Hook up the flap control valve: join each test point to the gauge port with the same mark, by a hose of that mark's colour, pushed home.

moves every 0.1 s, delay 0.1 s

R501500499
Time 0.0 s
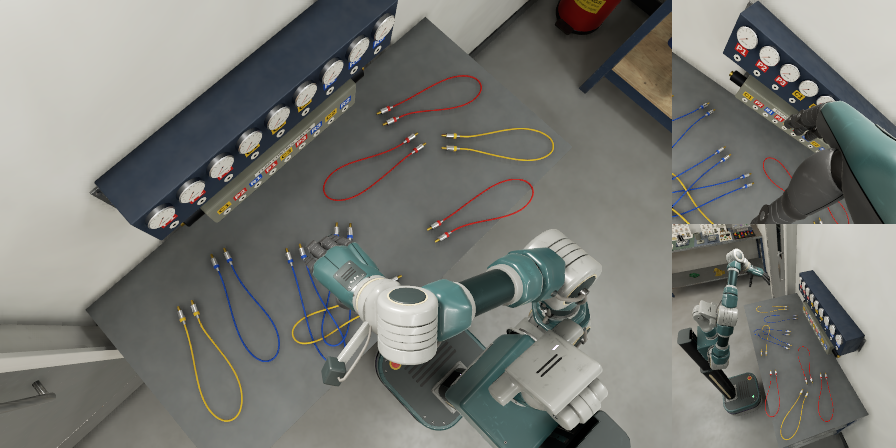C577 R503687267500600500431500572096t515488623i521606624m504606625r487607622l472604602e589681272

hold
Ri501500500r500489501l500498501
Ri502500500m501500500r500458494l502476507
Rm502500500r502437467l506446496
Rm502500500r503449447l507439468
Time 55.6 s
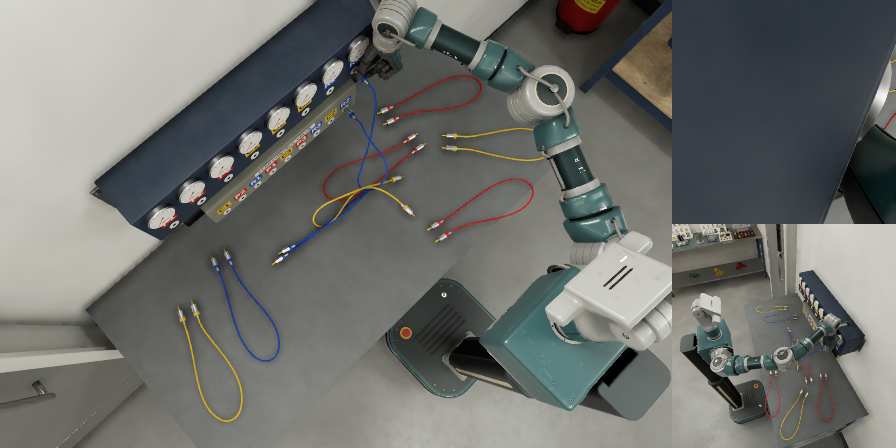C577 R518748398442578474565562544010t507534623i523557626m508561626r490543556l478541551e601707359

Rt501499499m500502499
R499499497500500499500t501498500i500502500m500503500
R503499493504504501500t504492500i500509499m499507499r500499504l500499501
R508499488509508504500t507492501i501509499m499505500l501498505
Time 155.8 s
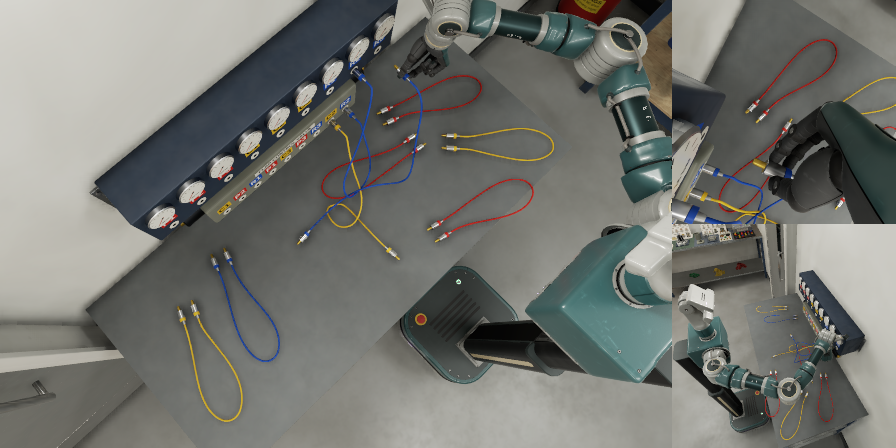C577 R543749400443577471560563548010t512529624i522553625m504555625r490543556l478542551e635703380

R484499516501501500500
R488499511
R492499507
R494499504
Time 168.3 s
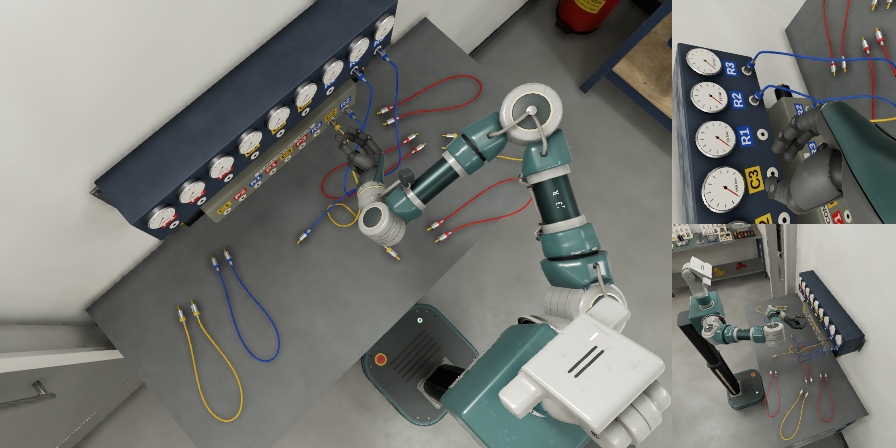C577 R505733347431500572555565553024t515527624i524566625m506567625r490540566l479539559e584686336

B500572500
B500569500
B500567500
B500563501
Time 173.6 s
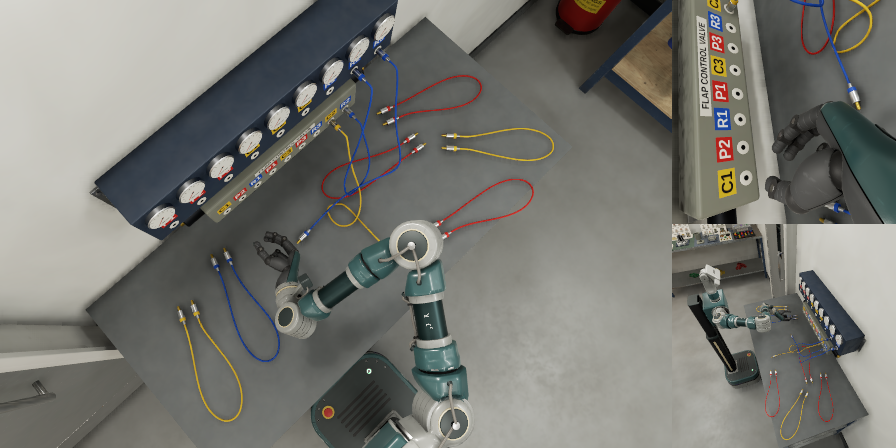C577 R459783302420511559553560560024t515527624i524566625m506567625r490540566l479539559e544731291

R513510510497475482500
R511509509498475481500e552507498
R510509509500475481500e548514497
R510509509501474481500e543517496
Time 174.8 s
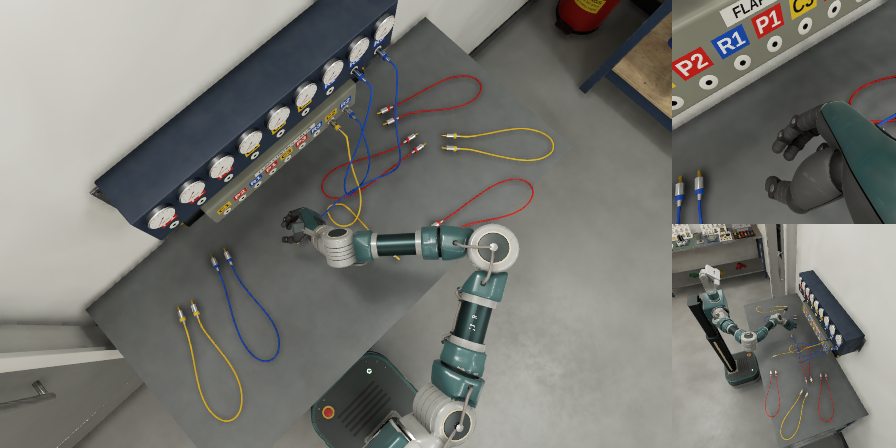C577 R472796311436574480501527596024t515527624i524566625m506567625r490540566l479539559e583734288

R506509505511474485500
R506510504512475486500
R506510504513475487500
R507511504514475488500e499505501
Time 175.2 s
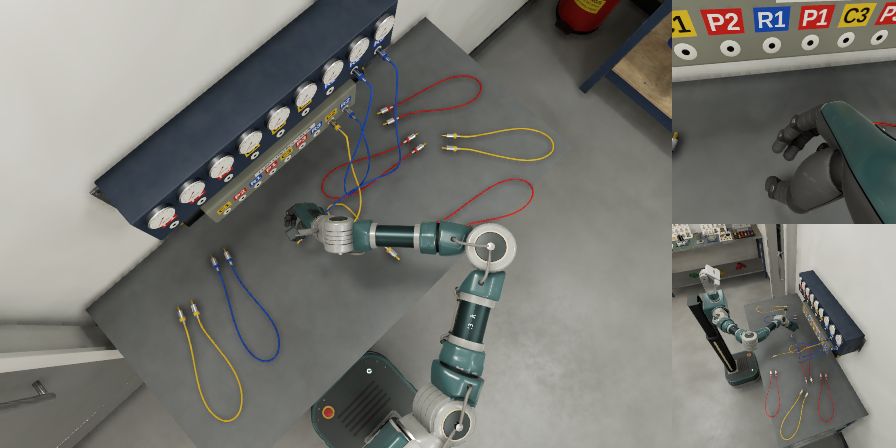C577 R475801314460588475472514595024t515527624i524566625m506567625r490540566l479539559e581734289

R508512504515474489500e500507501
R509514505516475490500
R508515505516475491500
R509518504515477493500
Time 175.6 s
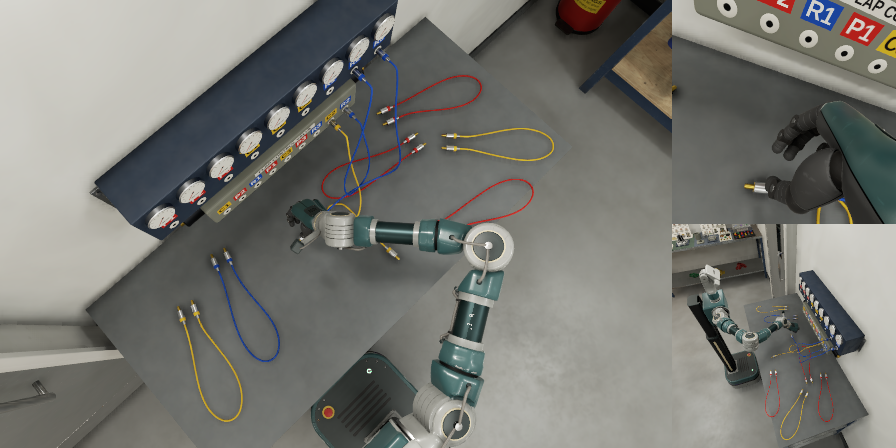C577 R479806317481597484442502581024t515527624i524566625m506567625r490540566l479539559e581735289

R509520504513481494500e505513500
R508521503508489497500e506516500
R506520502e501513501
R503513501
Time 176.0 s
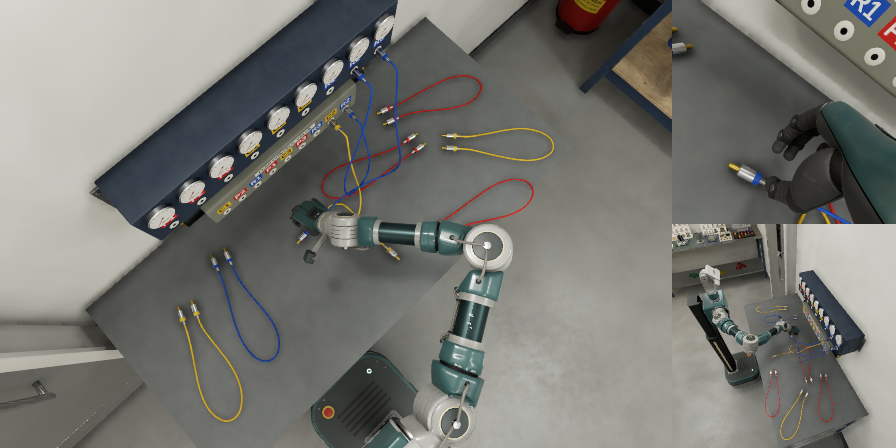C577 R483816319490599495425496566024t515527624i524566625m506567625r490540566l479539559e583741289

R501505499500500500500
R500500498
hold
hold
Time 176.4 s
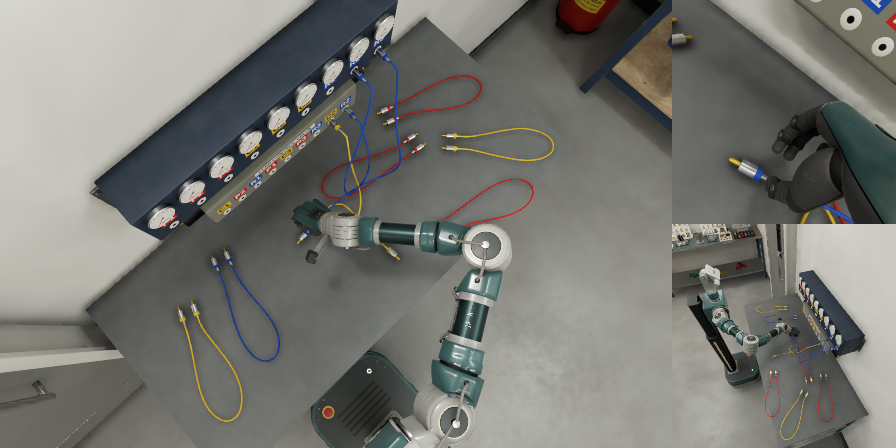C577 R483817319490599495425496566024t515527624i524566625m506567625r490540566l479539559e583741289

hold
hold
R501499500
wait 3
R495506493
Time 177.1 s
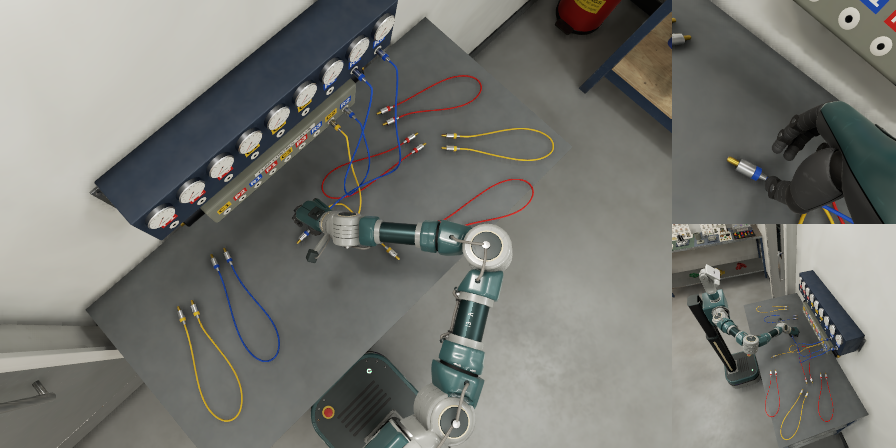C577 R483817320490599495425496566024t515527624i524566625m506567625r490540566l479539559e583741289

R492513489
R491518488
R494518491
R497517495
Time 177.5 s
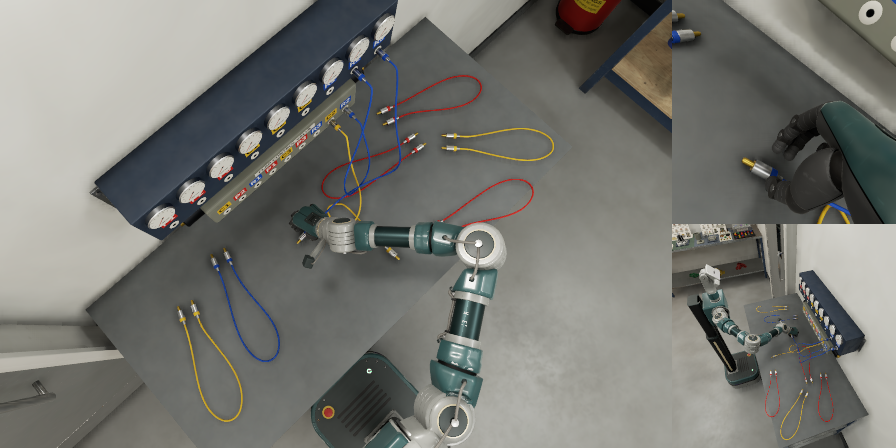C577 R480822317490599495425496566024t515527624i524566625m506567625r490540566l479539559e580743290

R500516497
R500512499
R500509499
R500508499
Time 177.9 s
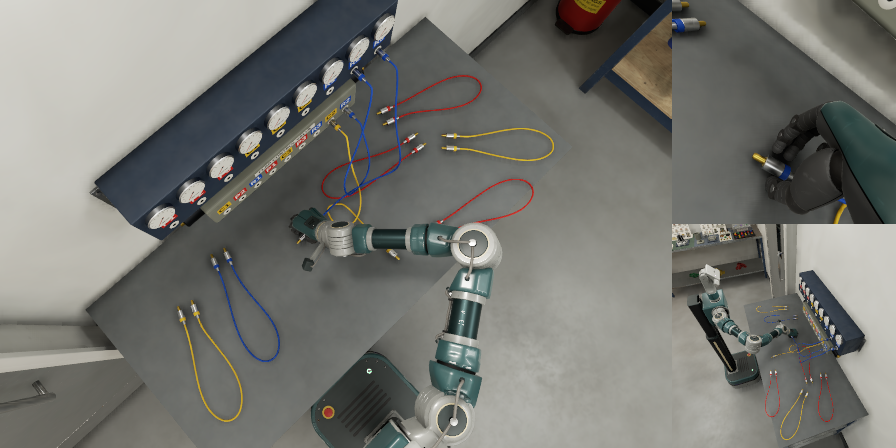C577 R480827316490599495425496566025t515527624i524566625m506567625r490540566l479539559e578745291

hold
R501508499
Rt501501500
hold
Rt501505500i500495500m500495500
Rt501504500
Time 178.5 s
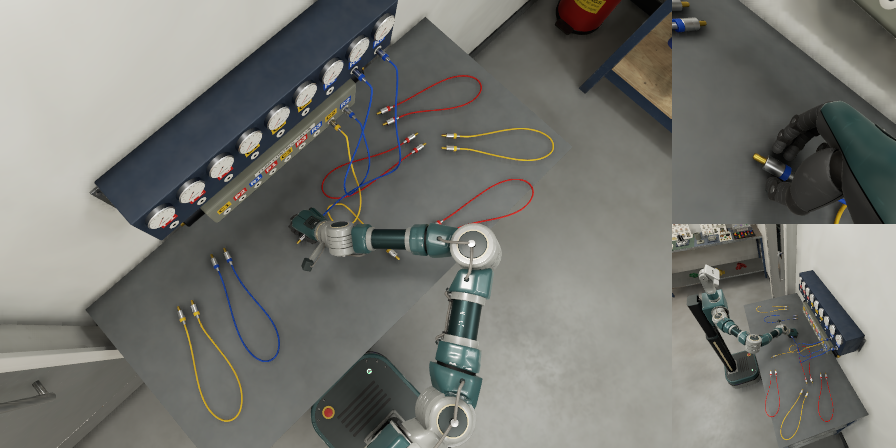C577 R480827316490599495425496566025t514526624i524566625m506567625r490540566l479539559e577745291

Ri500495500
Rt501504500i500495500m500495500
Ri500495500
Rt501505500i500494500m500496500
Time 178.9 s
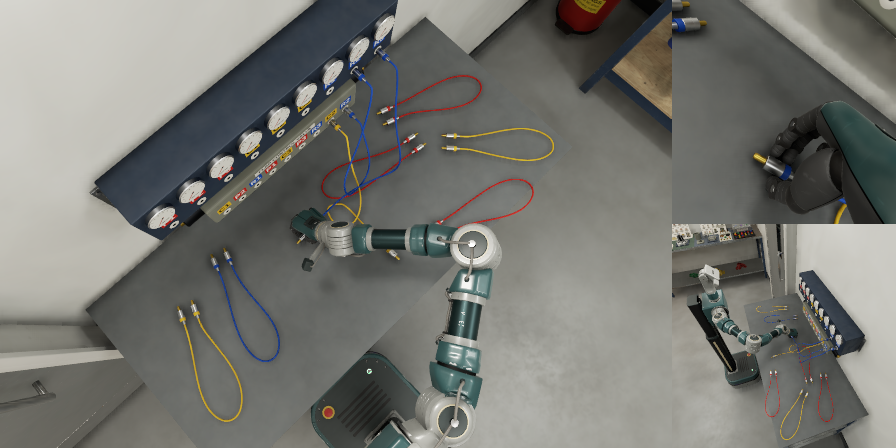C577 R480827316490599495425496566019t514527624i524561626m506561625r490540566l479539559e578745291

Ri500494500m500496500
Rt501506500i500494500m500496500
Rt501502500i499499499m500495500
Rt501507498i499496498m500498499
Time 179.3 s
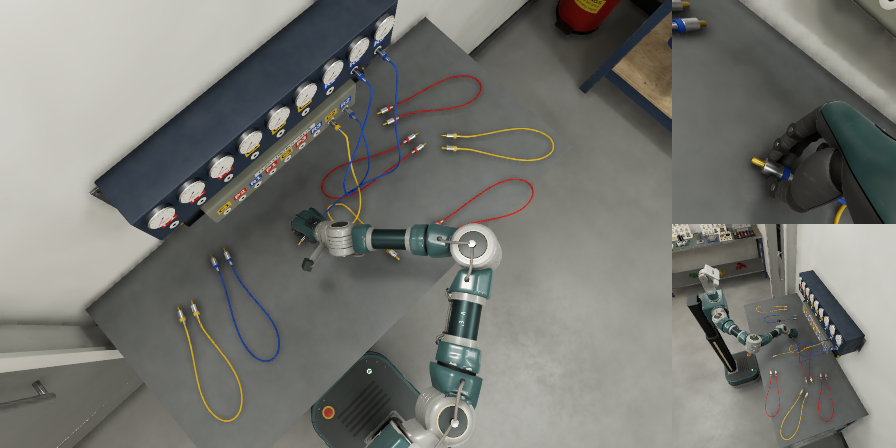C577 R480827316490599495425496566013t514527625i524555626m506557625r490540566l479539559e577745291

Rt502518495i498491497m499494497r500500498l500500498
Rt503529490i497487495m499491494r500500497
R501504499t504531489i496486494m499489494l500500497
R501497500t504531489i496486494r500500497
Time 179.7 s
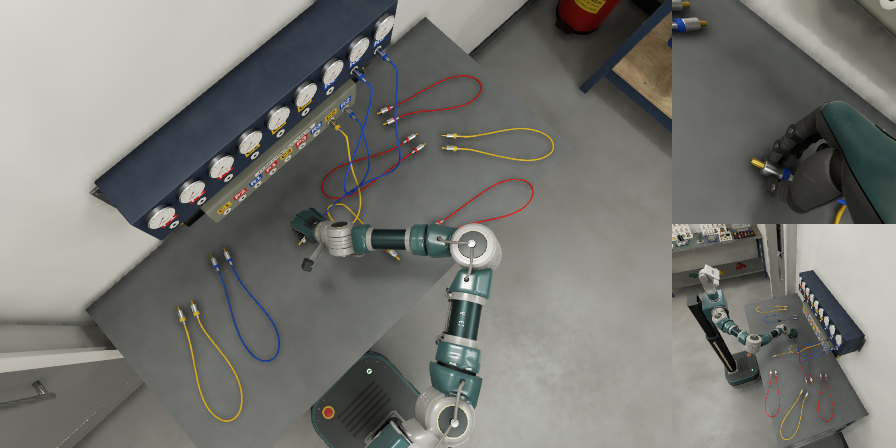C577 R480827316490599494425496566011t514528624i524553626m506555625r490540564l479540558e577745291

R502487501t504530489r500500497l501501498
R504475502i497485493m500489494l501501498
R509466505502506502500m500488494r500500497l501501498e515489495
R515463510504516504500e521493493
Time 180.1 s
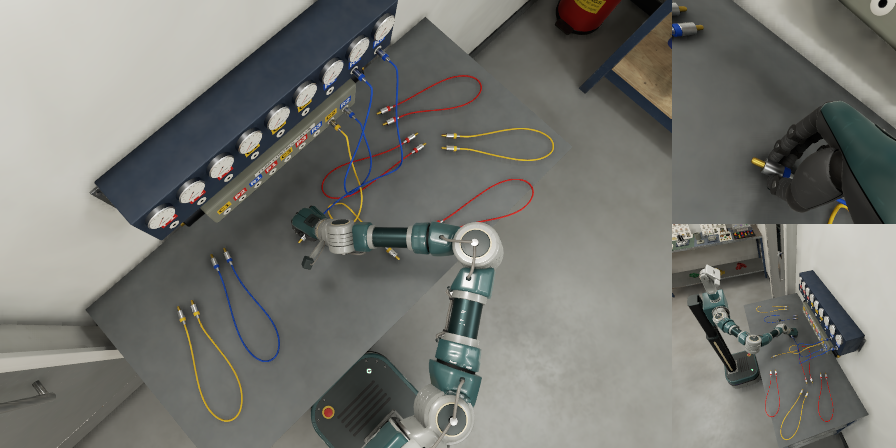C577 R480823317490599494425497566010t514530624i523554626m506555625r490540561l479540555e580744290

R518467513506525505500i498484493r500501497l500500498e520496493
R517472514507528505500
R515477514508529505500r500501498l500500498
R514479513508529504500
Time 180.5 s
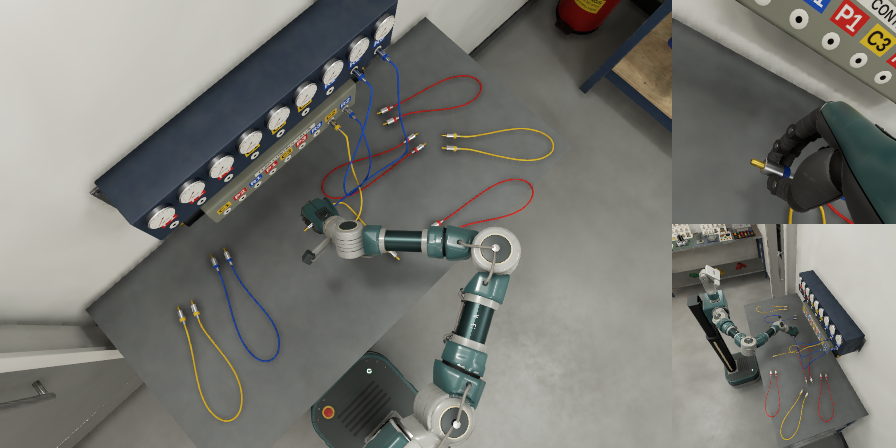C577 R487810322484599505447487584009t514529624i525553625m508555625r490541558l479541553e587741288

R514482512509529503500t505529489i495487494m497487493r500501499l500501499
R514483512509528502500
R513485512509528502500
R512486512509529501500t507529489i494487494r499501499
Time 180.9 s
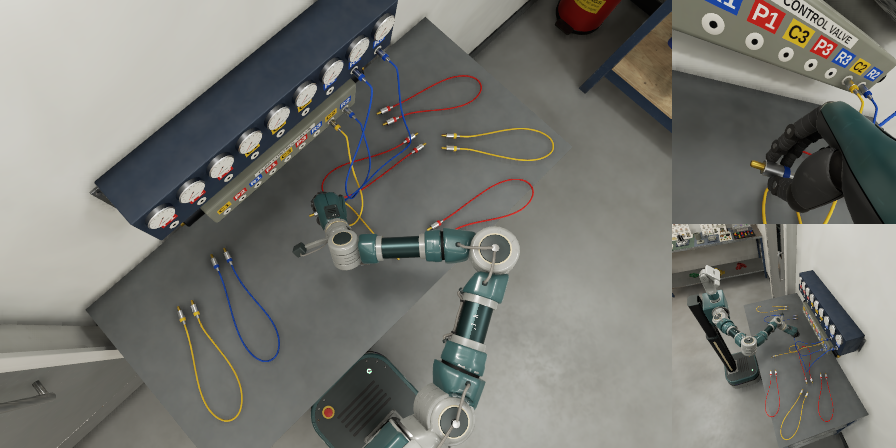C577 R492802329484596523485475596009t513529624i526552625m506556625r490541557l478541551e585741288

R512486513509529499500
R511486514509529498500
R512487515509529497500
R512487516508529496500
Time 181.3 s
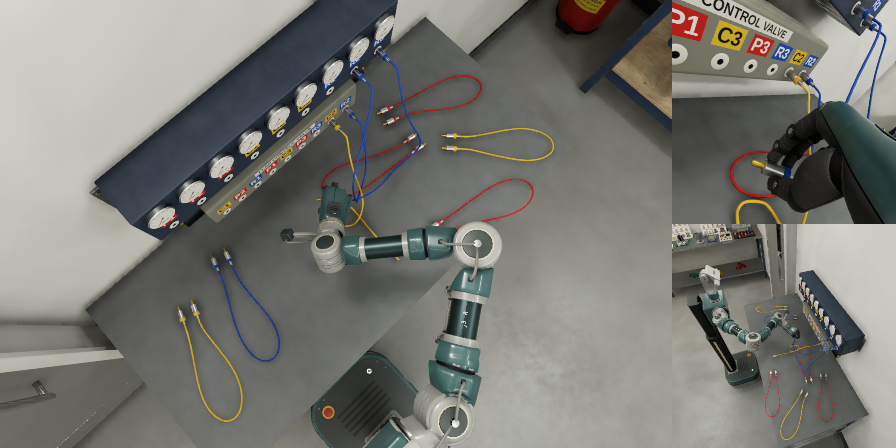C577 R498796335496592538522463590010t513529624i524553626m505555625r490542556l478542551e575741291

R513486519508529496500e463492504
R513486522508529495500e459486502
R513486525507526495500i496485493r500501499e463481499
R512487529505521495500t505531488i496484493m500487493e468488498
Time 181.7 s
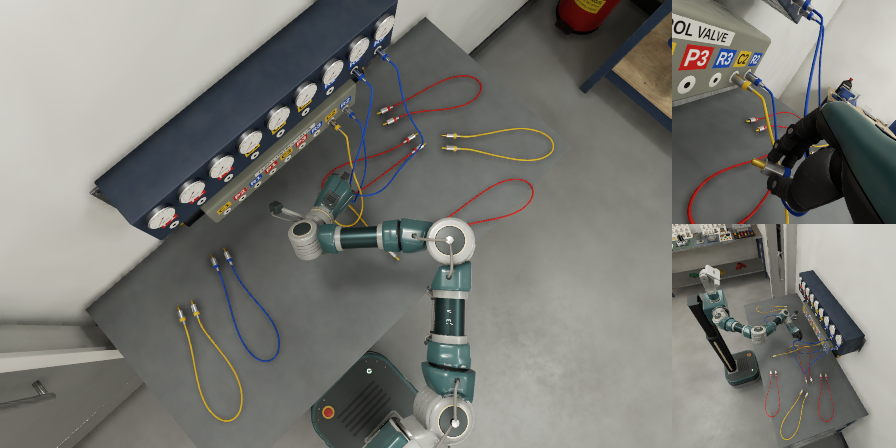C577 R504791344518587546553452570010t514529624i524553626m505555625r490542556l478542551e561737293

R509491529503514497500
R502497525
R498502516i492487495m501486493
hold
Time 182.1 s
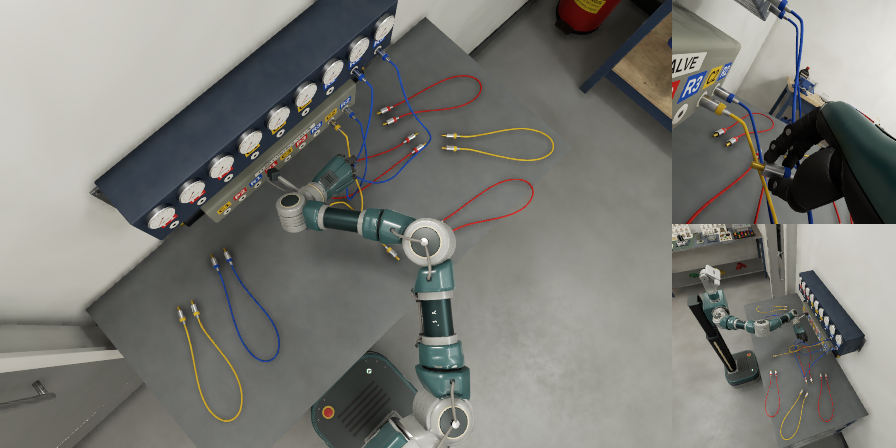C577 R508788356531584545564447555009t512529624i528550625m504555625r490543556l478542551e551735292

hold
Rt506532488i494485493m499485492
hold
hold
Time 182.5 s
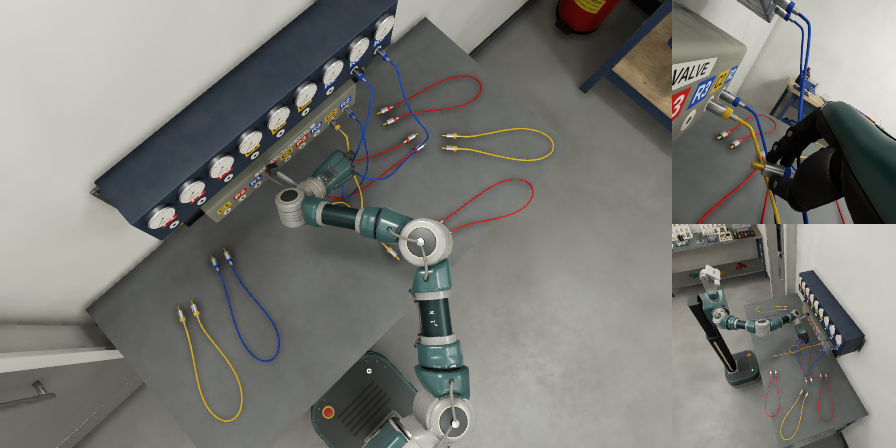C577 R507788358531584545564447555009t512530624i526552626m507556626r490543556l478542551e550735292

hold
hold
hold
hold
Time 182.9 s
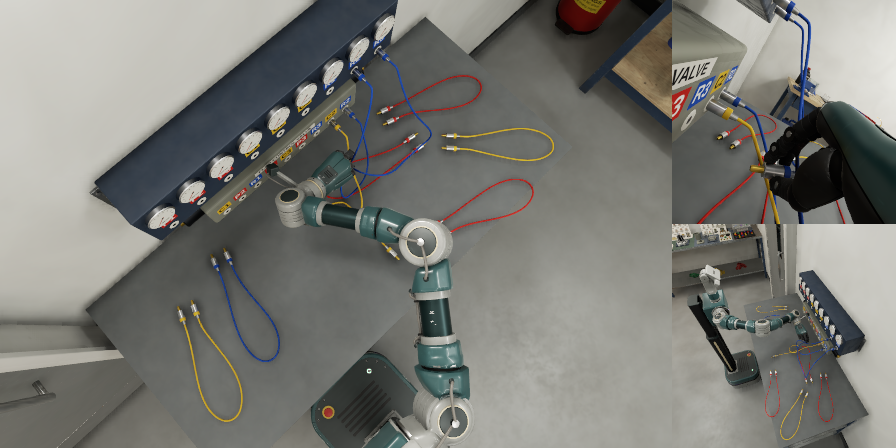C577 R507788358531584545564447556008t511530624i527549625m508556626r490543556l478542551e550735292

hold
hold
hold
hold
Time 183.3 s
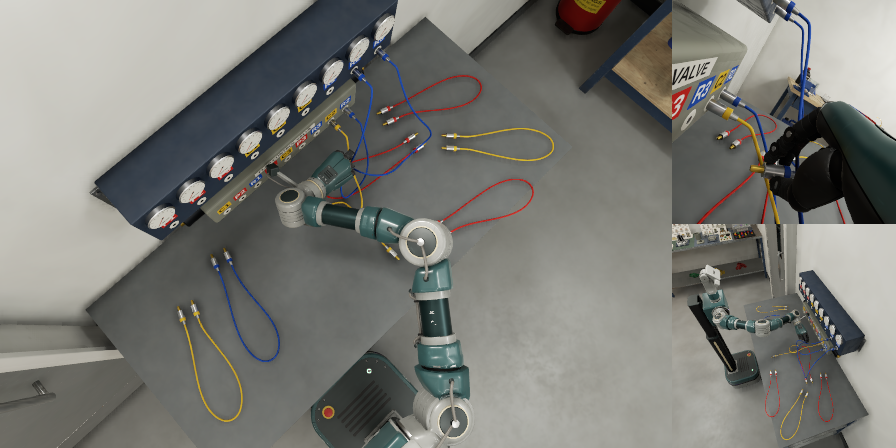C577 R507788358531584545564447556008t511530624i527549625m508556626r490543556l478542551e550735292

hold
R497498502505503501500
R493497505509506502500
R491498507512507503500
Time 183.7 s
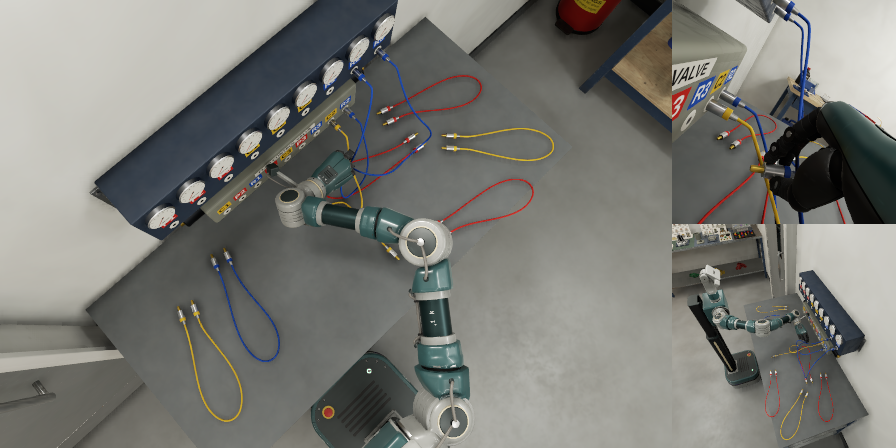C577 R507788358531583546565446554008t511530624i527549625m508556626r490543556l478542551e549736292

R491498507513508503500
R491498509513508503500
R487497512512507502500
R484497516
